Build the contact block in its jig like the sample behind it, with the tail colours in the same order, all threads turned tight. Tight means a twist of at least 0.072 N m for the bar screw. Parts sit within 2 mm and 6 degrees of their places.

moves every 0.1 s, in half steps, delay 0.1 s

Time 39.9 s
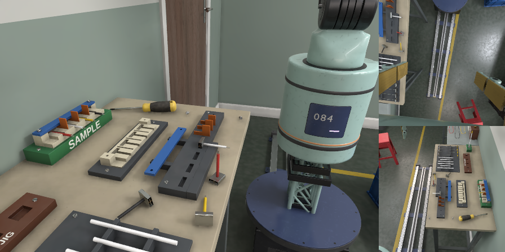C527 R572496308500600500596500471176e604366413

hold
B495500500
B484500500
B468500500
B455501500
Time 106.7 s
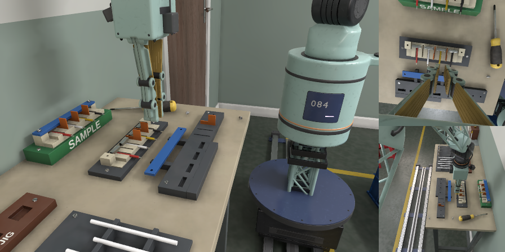C527 R483559392499600500531501595014e548391442

R595496536
R597496535
R594498534
R588500533
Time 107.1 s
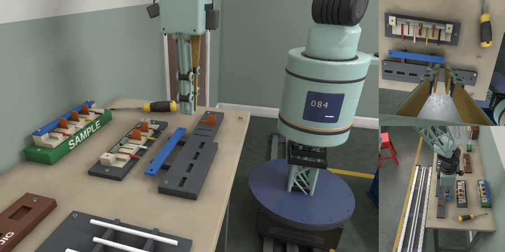C527 R503559399498600499531501595014e559382446

R577498529
R559498521
R535500513
R514502505
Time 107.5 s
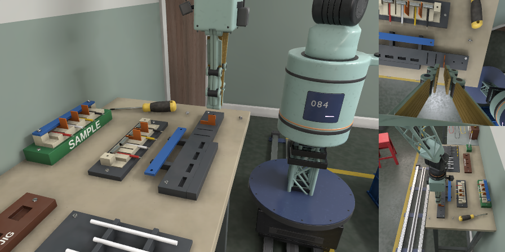C527 R518558404498600499531501595014e568376449

hold
hold
R490508503
R482516506
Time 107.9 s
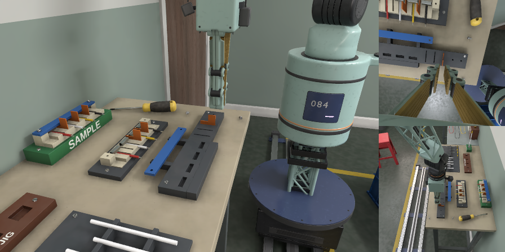C527 R518559405499600500531500595014e568376449

R474528509
R476536508
R484542505500500500500
R496538501
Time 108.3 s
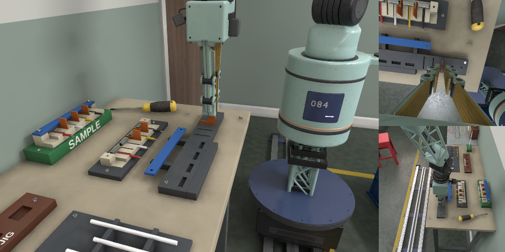C527 R513565406500600500531500595014e562380447

R500524500
hold
hold
hold
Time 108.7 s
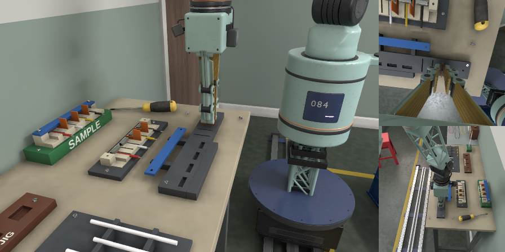C527 R513569406500600500531500595014e559383445

hold
R500500500500500500486
hold
hold
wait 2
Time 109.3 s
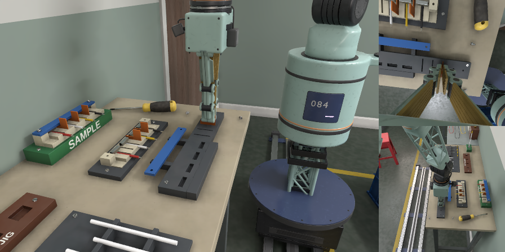C527 R513569406500600500531500595002e559383445

hold
R500486500
R500460500
R487442492
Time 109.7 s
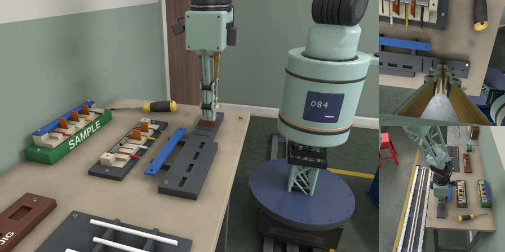C527 R513567406500600500531500595001e559382445

R466440478
R439458463
R421476452
R410492445
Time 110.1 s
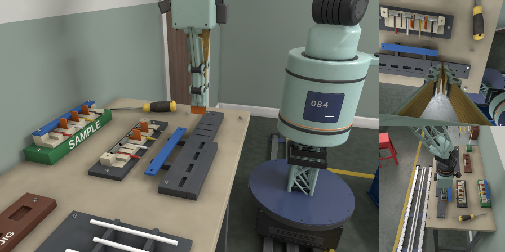C527 R505556401501600501531499595001e562379448

R409500443
R410502445
R410504445
R410504445
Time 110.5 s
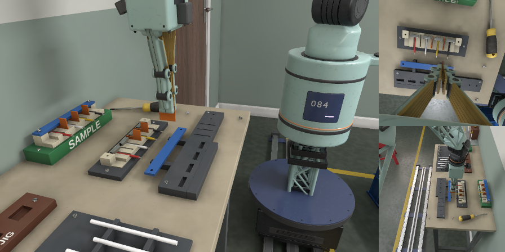C527 R486555390502600501531498595001e552388442

R410508445
R421518452
R437530463
R459538476
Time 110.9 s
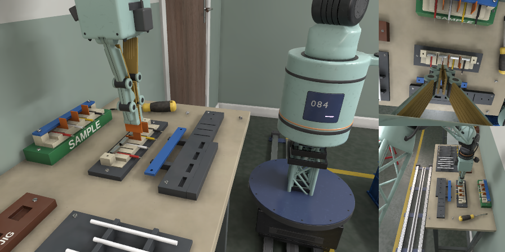C527 R469558379502600502531498595001e542399436

R482536489
R496524498
R500510500
hold
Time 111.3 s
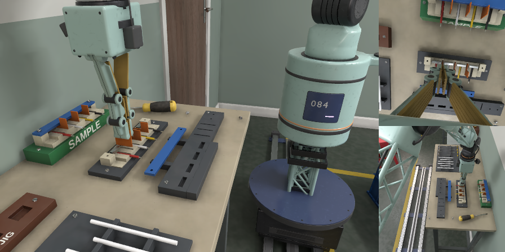C527 R465563377500600500531500595001e537405433

R500502500
hold
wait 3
R500502500
R500506500
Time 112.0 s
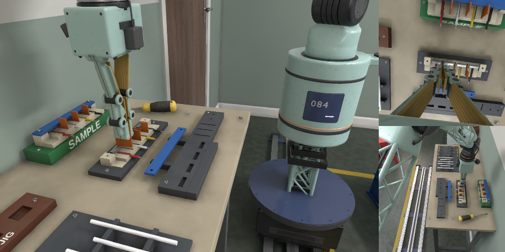C527 R465564377500600500531500595001e537404433

R500508500
R500508500
R500508500
R500508500
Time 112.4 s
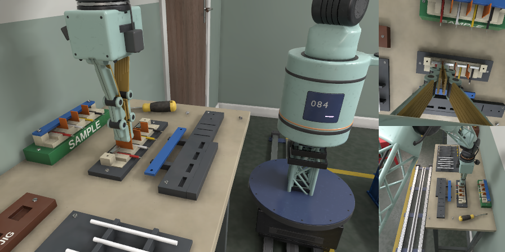C527 R465565377500600500531500595001e537405432

R500510500
R501508502
R500510500
R500510500
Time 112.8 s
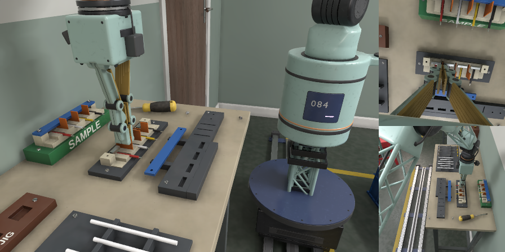C527 R465567377500600500531500595001e536406432

R500508500
R500504500
hold
hold
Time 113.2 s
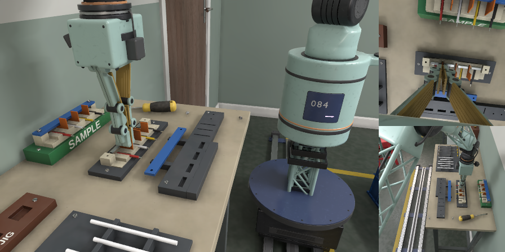C527 R465568377500600500531500595001e536407432

R500504500500500500525
hold
hold
hold
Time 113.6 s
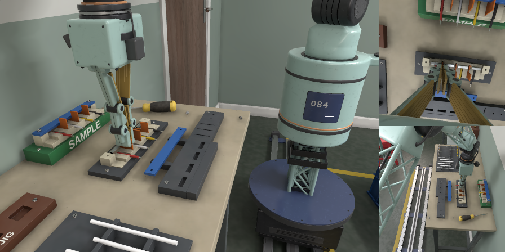C527 R465568377500600500531500595003e536407432

hold
hold
R499488498
R499464498
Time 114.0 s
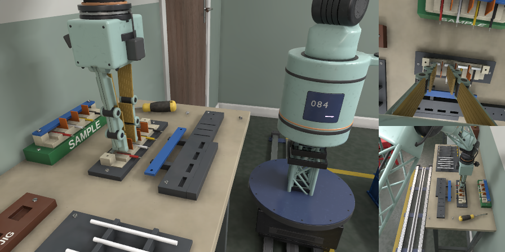C527 R465569377500600500531500595031e536407432

R507450500500512500500
R518460501500532500500
R527482499500552500500
R532496499500564500500
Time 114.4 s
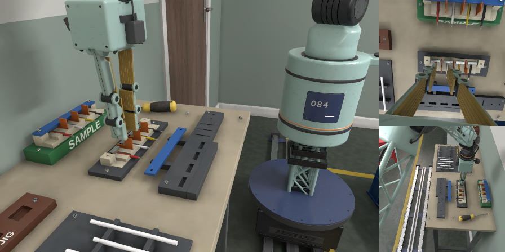C527 R467561377500600500541500591031e540402434

R537502499502570499500
R537504499502572499500
R537504499499572498500
R536502501499570498500
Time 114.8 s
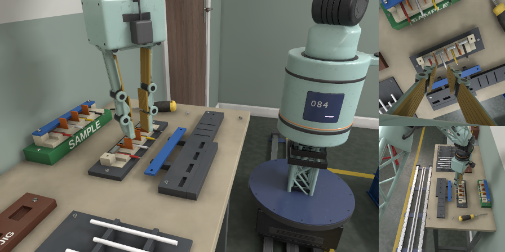C527 R474561377500600500580500561031e544399434

R537504502500570497500
R537504499502570499500
R536504501500568500500
R533502500500566500500
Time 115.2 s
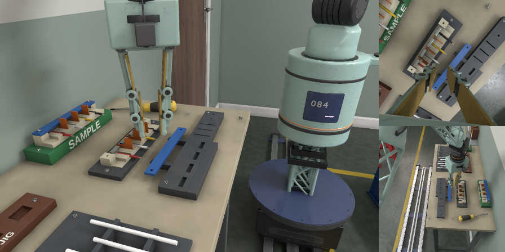C527 R482561377500600500599500513031e548396433

R527502499500554497500
R519502498500538497500
R511502502500522497500
R506500501
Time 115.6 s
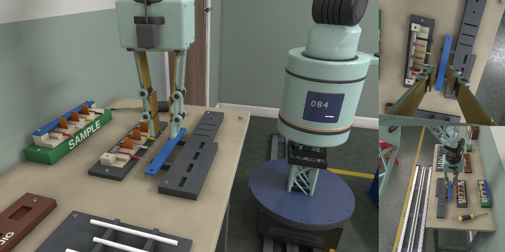C527 R488562377500600500596500473031e550394433

R502500499500502500500
hold
hold
hold
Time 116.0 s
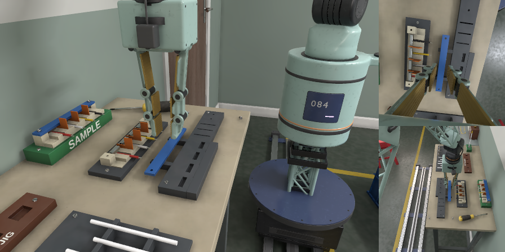C527 R488562377500600500595500469031e551394433

R503508510
R506518521
R508530527
R508536524
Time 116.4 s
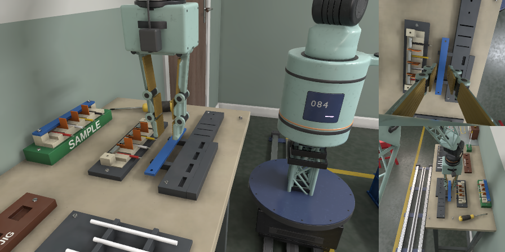C527 R489564380500600500595500469031e550394433

R505540516
R501538504
R500524500
hold
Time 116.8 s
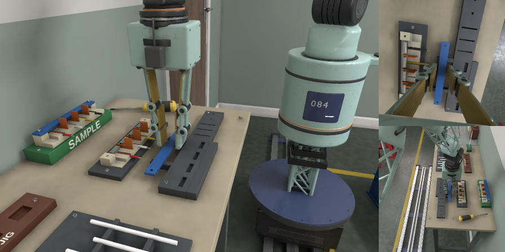C527 R490572382500600500595500469031e547397432

hold
R500500500
R500502500500500500487
hold
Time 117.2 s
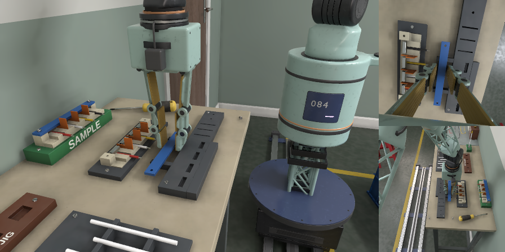C527 R490573382500600500595500469031e547397432

hold
hold
R500496500
R500478500
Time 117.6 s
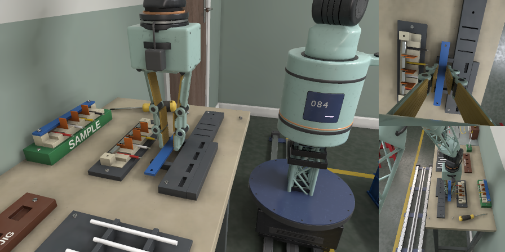C527 R490573382500600500595500469021e547397432

R495460504500500500495
R471452512
R444456522
R420462533
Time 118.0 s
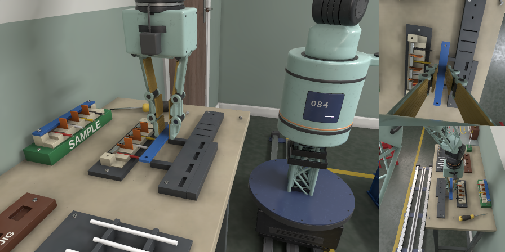C527 R486565384499600500595501469021e549394435

R409470539
R415486534
R435500527
R464514515
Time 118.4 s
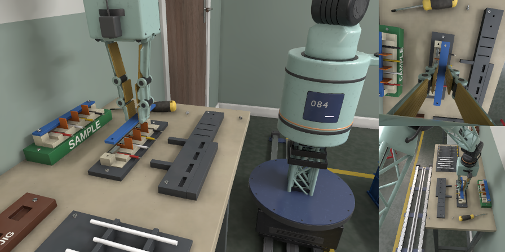C527 R469560391502600499595498469021e541396442

R488522504
R500518500
hold
hold
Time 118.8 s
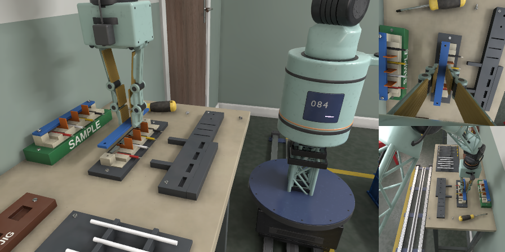C527 R466563392500600500595500469021e538399442

hold
hold
R500500497502500499500
R500502497
R499506498
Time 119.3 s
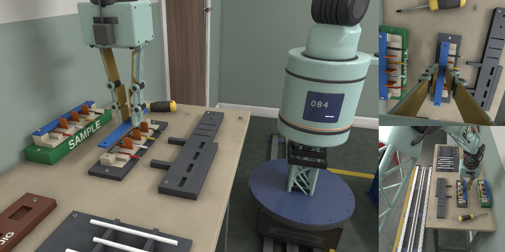C527 R466563392500600500595500469021e538399442

R500506500
R500508500
R501510502
R500512500
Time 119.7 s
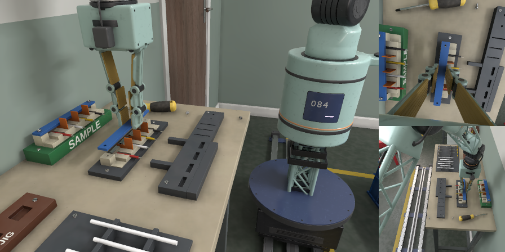C527 R466564392500600501595500469021e537400441

R500510500
R500508500
R500510500
R500510500
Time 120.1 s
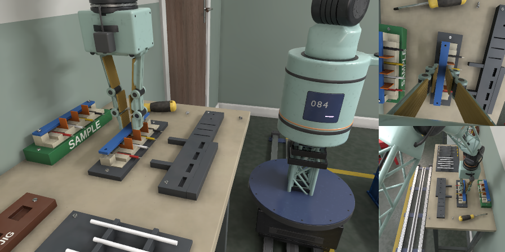C527 R466567392500600501595500469021e536401440

R500510500
R500508500
R500508500
R500506500
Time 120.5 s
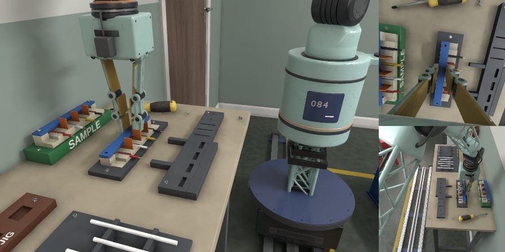C527 R466569392500600501595500469021e535402440

hold
hold
hold
hold
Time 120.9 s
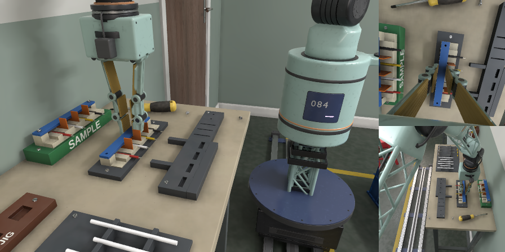C527 R466569392500600500595500469021e535402440

R500500500502498499510
R500500500502498499509
R500500500500500500500
hold
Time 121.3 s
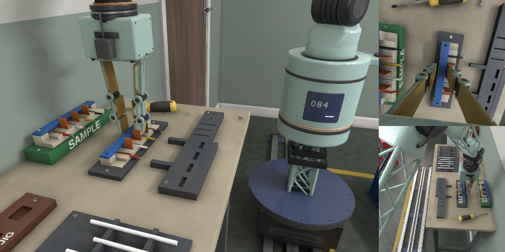C527 R466569392501600501595500470031e535402439

R500498500
R500486500
R500470500
R500460500
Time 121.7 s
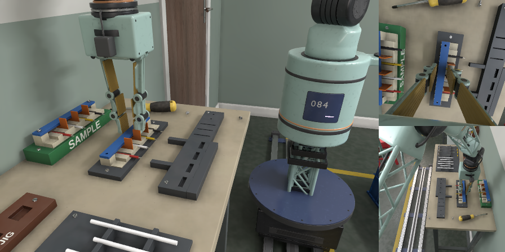C527 R466567392500600501595500470030e536402440

R503464500500504500500
R518472507500518500500
R535478516500538500500
R552490526500556500500
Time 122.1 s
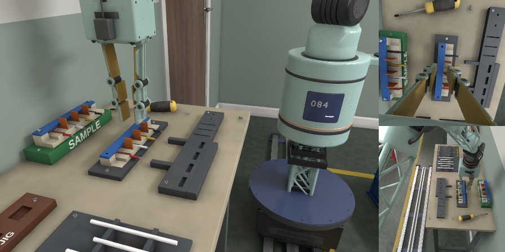C527 R468560393500600500592500461030e539397442

R561500531502570499500
R568506534502574499500
R568506534502576499500
R567506535502574499500
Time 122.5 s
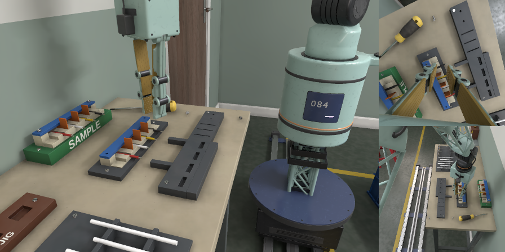C527 R481560400499600500562501421030e546390446

R567506535500574497500
R567506535500576497500
R567506535500576497500
R568506534500574497500
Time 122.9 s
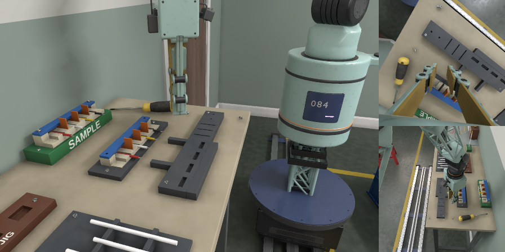C527 R496561407499600500511500401030e553384449

R568506534500574497500
R567504532502576499500
R567506532500576497500
R567506532500574497500
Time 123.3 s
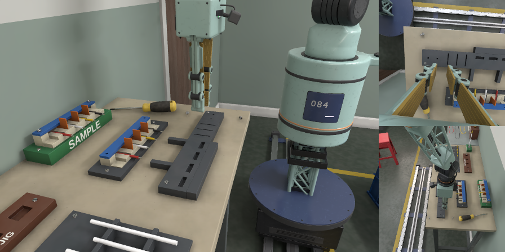C527 R510563414499600500457499410030e560379452

R567506535500574497500
R565506533502574496500
R567506535502574496500
R565506533500572497500
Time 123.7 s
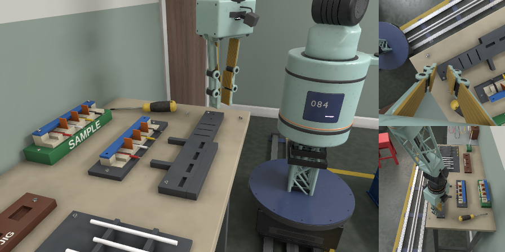C527 R524564421499600500416499446030e566375454

R560506530500566497500
R544504522500550497500
R529504515500534497500
R513502508
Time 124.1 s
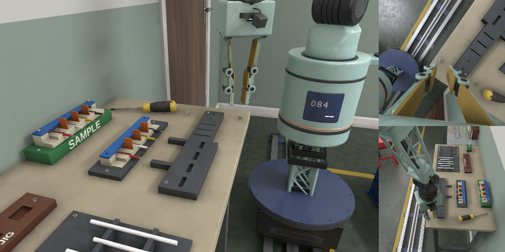C527 R535565426499600499401499486030e571372456

R504500502503504498500
hold
hold
R502510489499500498486
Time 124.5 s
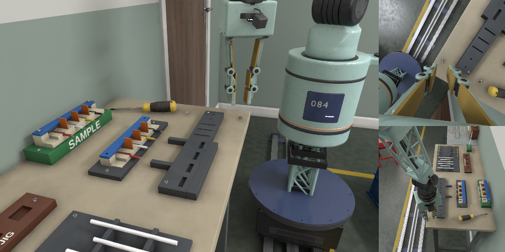C527 R536565427500600501400500490030e571372456

R504520472
R504530459
R505532456500498500500
R503534470
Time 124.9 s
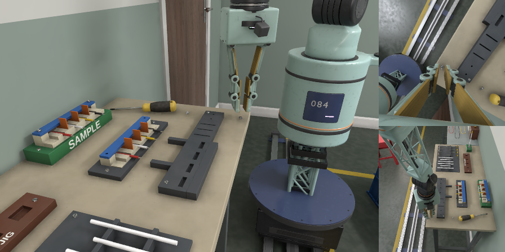C527 R537570421500600500400500490016e569375451

R500530487
R500522500
R500514500
R500508500
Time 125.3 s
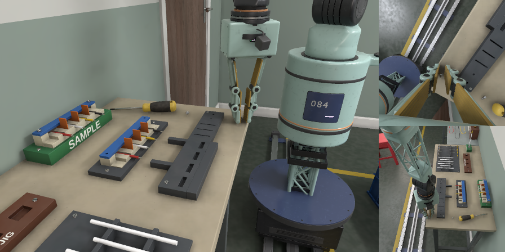C527 R537576418500600501401500490016e565379444

R500504500
hold
hold
R500504500500500500492
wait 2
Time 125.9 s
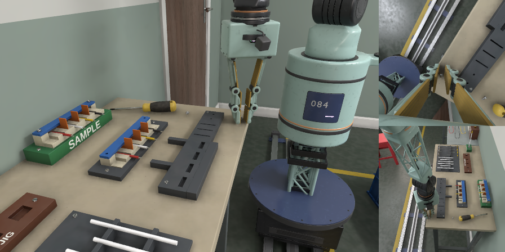C527 R537576418500600500401500490016e565379444

hold
R500502500500500500497
hold
hold
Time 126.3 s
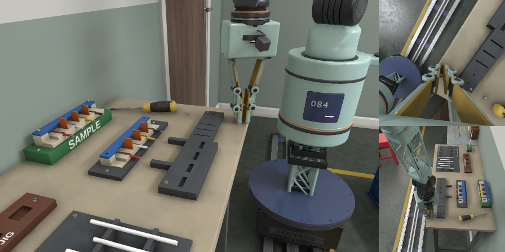C527 R537576418500600500401500489008e565380444

hold
R500490500
R500472500
R494460499501488504500
R485462496504468509500
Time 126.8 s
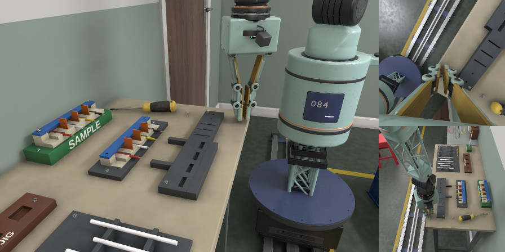C527 R537572418500600500401500489008e567378446

R475474494508450514500
R471486495511442517500
R471492495512440516500
R470494493515438516500
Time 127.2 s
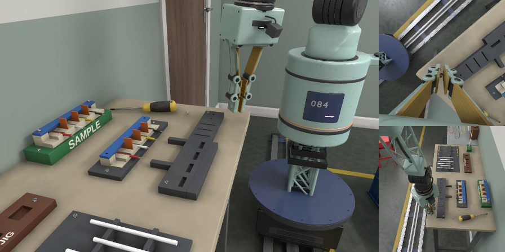C527 R532567417489599503412492454008e573374447

R468494494518438517500
R467494493521434517500
R462492493523430517500
R463492491529428518500
